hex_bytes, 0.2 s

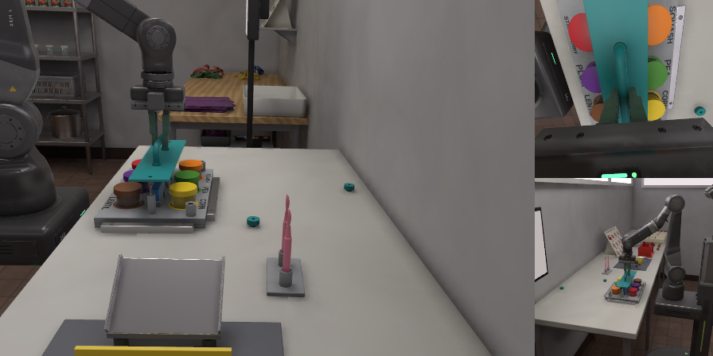R -231 266 987, 0 100 0, 100 0 6, 13. Base. Camera 1268, 1 33 94, 100 -4 0

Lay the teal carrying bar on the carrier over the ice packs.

80080687C800800800ECD800800800
